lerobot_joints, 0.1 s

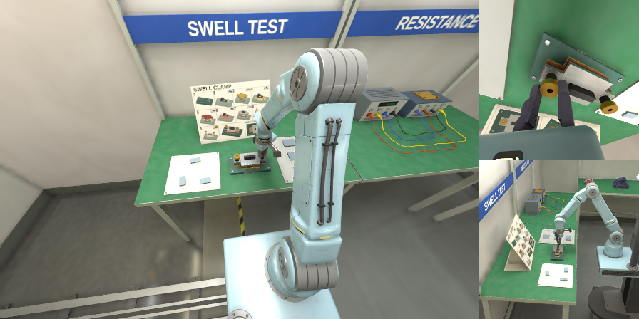R joints 4 27 6 116 -16 43 -44, 501 8 78, -1 0 -100, -62 78 0, 27. Torso joints 458. Base. Head -8 50. Camera 17 174 635, 64 -9 -76, -13 -99 0
{"j1.pos": 3.9, "j2.pos": 27.2, "j3.pos": 6.3, "j4.pos": 116.4, "j5.pos": -16.2, "j6.pos": 43.0, "j7.pos": -43.8, "grip.pos": 38, "t1.pos": 457.6, "forward.pos": 0.0, "left.pos": 0.0, "turn_left.pos": 0.0, "pan.pos": -7.7, "tilt.pos": 49.7}

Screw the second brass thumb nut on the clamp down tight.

{"j1.pos": -1.8, "j2.pos": 27.6, "j3.pos": -0.7, "j4.pos": 115.2, "j5.pos": -10.7, "j6.pos": 43.6, "j7.pos": -22.0, "grip.pos": 24, "t1.pos": 457.7, "forward.pos": 0.0, "left.pos": 0.1, "turn_left.pos": 0.0, "pan.pos": -7.7, "tilt.pos": 49.7}
